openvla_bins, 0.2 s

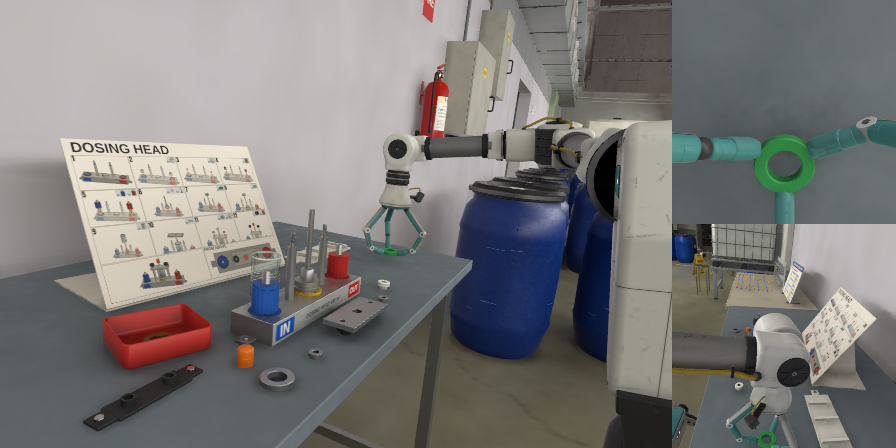R 137 97 1174, -9 98 19, 3 20 -98, 38, tips 0 -25 166, 22 13 167, -22 13 167. Base. Camera 308, 9 -98 -19

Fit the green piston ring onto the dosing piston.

116 106 94 128 128 128 34 128 128 128 128 128 128 128 128 128 128 128 128
